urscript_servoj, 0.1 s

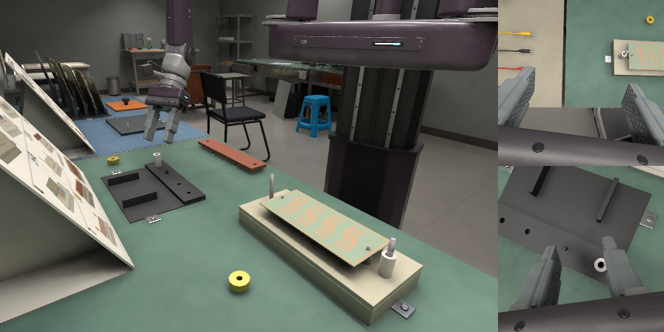R joints 57 26 70 81 101 33 6, 327 -377 96, 53 17 -83, 30 -95 -1, 46. L joints 63 -6 35 118 54 46 50, 301 377 352, 53 -23 -82, -40 -92 -1, 94. Torso joints 888. Base. Camera 749 232 324, -73 -56 -39, -62 79 2
servoj([0.9886, 0.4574, 1.2277, 1.4098, 1.7676, 0.5795, 0.0974]) # right
rq_move(130) # right
servoj([1.1016, -0.1018, 0.6043, 2.0556, 0.9446, 0.7947, 0.8703]) # left
rq_move(0) # left
set_torso([0.888])
set_base([0.000, 0.000, 0.0000])

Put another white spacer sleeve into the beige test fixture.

servoj([1.0263, 0.5183, 1.2150, 1.3484, 1.7704, 0.5703, 0.1024]) # right
servoj([1.1012, -0.1021, 0.6046, 2.0557, 0.9453, 0.7931, 0.8701]) # left
set_base([0.000, 0.000, 0.0001])
